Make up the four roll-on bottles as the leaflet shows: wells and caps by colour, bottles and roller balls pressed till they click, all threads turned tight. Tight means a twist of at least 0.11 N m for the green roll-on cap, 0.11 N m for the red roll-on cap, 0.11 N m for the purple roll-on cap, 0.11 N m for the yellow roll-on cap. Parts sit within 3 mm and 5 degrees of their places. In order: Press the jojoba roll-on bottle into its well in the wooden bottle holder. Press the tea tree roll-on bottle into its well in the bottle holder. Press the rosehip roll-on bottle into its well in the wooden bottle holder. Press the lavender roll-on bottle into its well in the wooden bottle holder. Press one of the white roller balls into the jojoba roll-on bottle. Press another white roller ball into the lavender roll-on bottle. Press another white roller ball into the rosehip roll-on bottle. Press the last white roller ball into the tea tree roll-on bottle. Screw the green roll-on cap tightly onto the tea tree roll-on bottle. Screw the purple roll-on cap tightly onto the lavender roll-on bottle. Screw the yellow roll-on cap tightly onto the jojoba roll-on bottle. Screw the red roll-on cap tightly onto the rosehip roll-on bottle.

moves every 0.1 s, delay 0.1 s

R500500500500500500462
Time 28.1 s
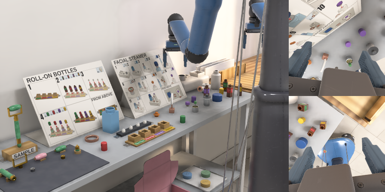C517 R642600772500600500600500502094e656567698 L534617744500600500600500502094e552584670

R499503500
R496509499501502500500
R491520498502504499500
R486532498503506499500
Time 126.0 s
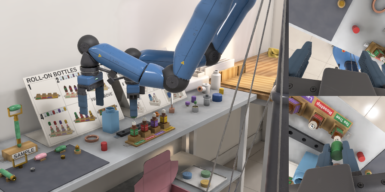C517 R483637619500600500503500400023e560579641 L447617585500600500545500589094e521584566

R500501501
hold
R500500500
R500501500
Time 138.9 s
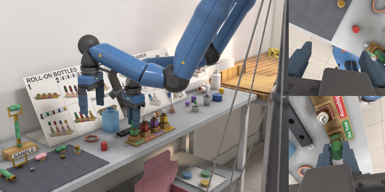C517 R483647619500600500553500415023e560579641 L447617585500600500545500589094e521584566

R500501500500505500500
hold
hold
R500501501500499500510
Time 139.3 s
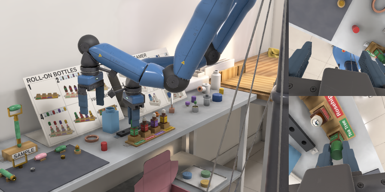C517 R483647619500600500546500411023e560579641 L447617585500600500545500589094e521584566

hold
hold
hold
hold
hold
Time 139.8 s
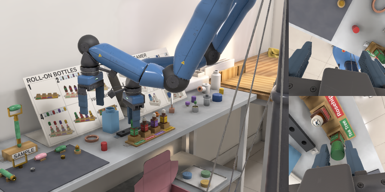C517 R483647620500600500546500411033e560579641 L447617585500600500545500589094e521584566

R501499499500495500500
R501499499500478500500
R501499500500462500500
R500499500500455500500
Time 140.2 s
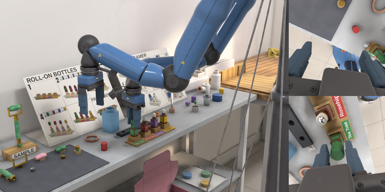C517 R484647619500600500571500430033e560579641 L447617585500600500545500589094e521584566

R500499500499453500500
R500499500499453500500
R500500500500453500500
R500500500500453501500
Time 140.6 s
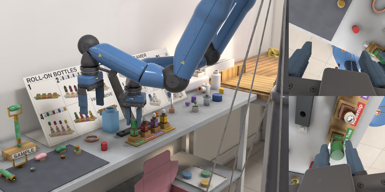C517 R484647620500600500600500493033e560579641 L447617586500600500545500589094e521584566

R500499500500453501500
R500499500500453500500
R500500500500457500500
R500500500500474500500
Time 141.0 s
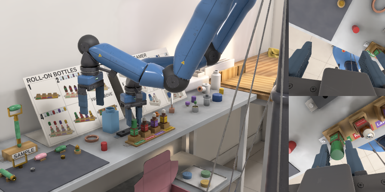C517 R483647619500600500582500558033e560579641 L447617585500600500545500589094e521584566

hold
hold
R501500500500500500467
hold
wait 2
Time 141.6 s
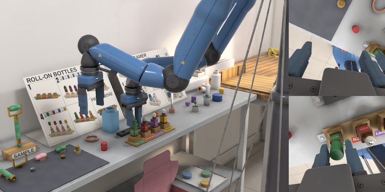C517 R484647619500600500577500564033e560579641 L447617585500600500545500589094e521584566

hold
hold
hold
R500500500500512500500
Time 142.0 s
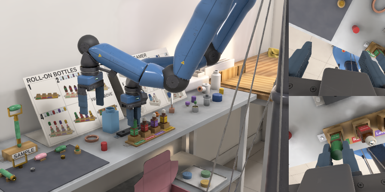C517 R484647619500600500577500564023e560579641 L447617585500600500545500589094e521584566

R500500500500531500500
R501500500500542500500
R501500500500544500500
R501500500500544499500
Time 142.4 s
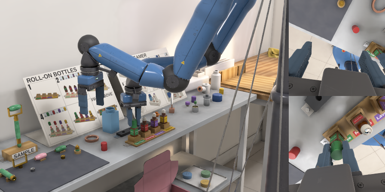C517 R484647619500600500599500514023e560579641 L447617585500600500545500589094e521584566

R501500500500545499500
R501500500500546500500
R501500500500545500500
R500500500500544499500
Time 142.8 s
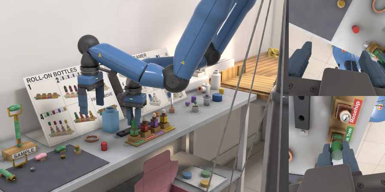C517 R484647619500600500587500450024e560579641 L447617585500600500545500589094e521584566

R500500500500543500500
R500500500500535500500
R500500500500525500500
R500500500500515500500
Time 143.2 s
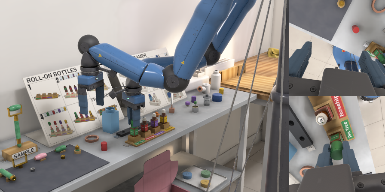C517 R484647619500600500551500414023e560579641 L447617585500600500545500589094e521584566

R500500500500507500500
hold
hold
R501500500500500500510
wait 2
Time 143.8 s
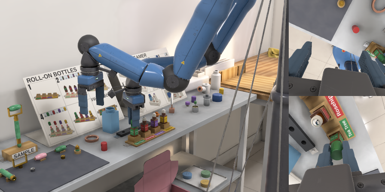C517 R484647619500600500547500412023e560579641 L447617585500600500545500589094e521584566

hold
hold
R500500500
R499500500500496500500
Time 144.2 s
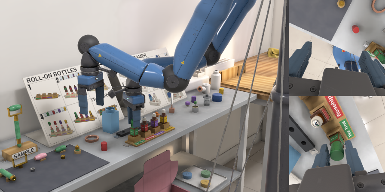C517 R484647619500600500547500411033e560579641 L447617585500600500545500589094e521584566

R499499500500478500500
R500498500500459500500
R501499500500452500500
R501500500500451500500
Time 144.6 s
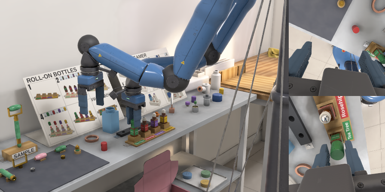C517 R484647619500600500578500438033e560579641 L447617585500600500545500589094e521584566

R500500500500450500500
R500499500500450500500
R500499500500451500500
R500500500500455500500
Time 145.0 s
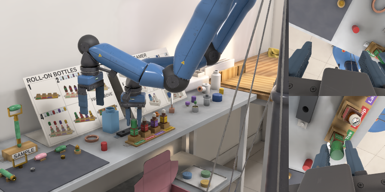C517 R484647619500600500600500508033e560579641 L447617585500600500545500589094e521584566

R500500500500473500500
hold
hold
R500500500500500500467
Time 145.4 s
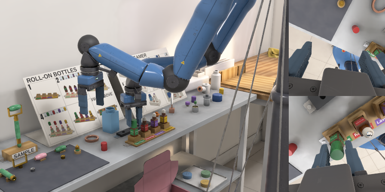C517 R484647619500600500592500540033e560579641 L447617585500600500545500589094e521584566

hold
hold
hold
hold
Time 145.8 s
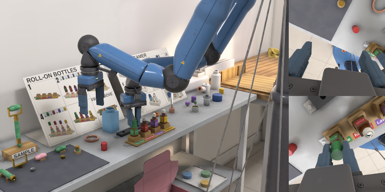C517 R484647619500600500592500540023e560579641 L447617585500600500545500589094e521584566

R501499500499512500500
R500499500499529500500
R500499501500540500500
R500500501500544500500
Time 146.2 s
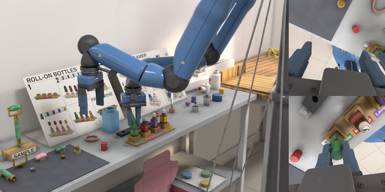C517 R484647619500600500600500506024e560579641 L447617585500600500545500589094e521584566

R501500500500544500500
R500500500500545500500
R500500500500544500500
R500500500500542500500
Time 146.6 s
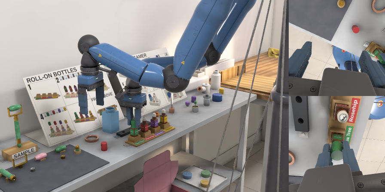C517 R484647620500600500583500444024e560579641 L447617585500600500545500589094e521584566

R500500500500535500500
R500500500500525500500
R500500500500515500500
hold
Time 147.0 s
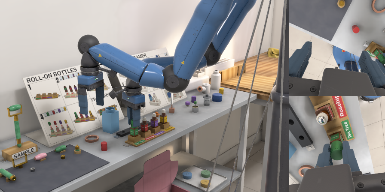C517 R484647619500600500556500417023e560579641 L447617585500600500545500589094e521584566

hold
R500500500500501499531
hold
R501500501500501500500
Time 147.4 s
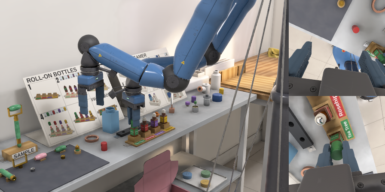C517 R484647619500600500556500417023e560579641 L447617585500600500545500589094e521584566

hold
R500500500
hold
hold
